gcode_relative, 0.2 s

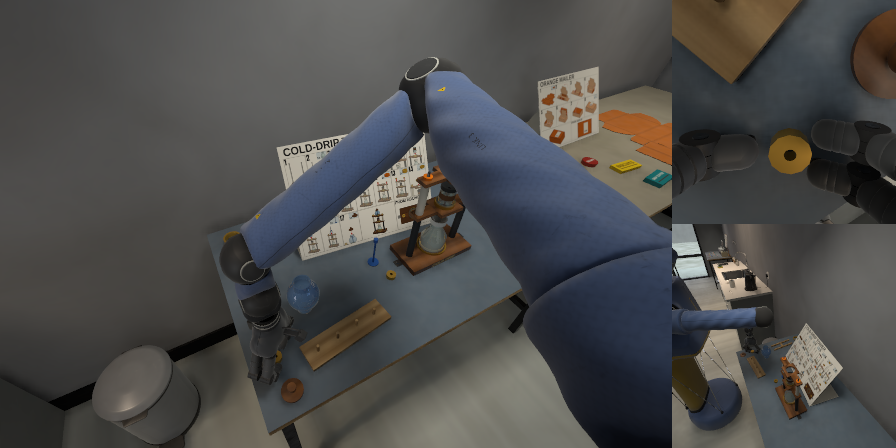R 492 68 5, 0 0 -100, -89 46 0, 34, tips 0 -29 159, 15 28 160, -15 28 160. Base. Head -10 43. Camera 138 -17 774, 72 -13 -69, -18 -98 0

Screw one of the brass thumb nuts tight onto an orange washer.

G91 G1 X0.0 Y0.0 Z0.0 A0.0 B0.0 C0.0 S26.1
M100 (index) 0.0 -1.8 0.0
M100 (middle) 0.0 -1.8 0.0
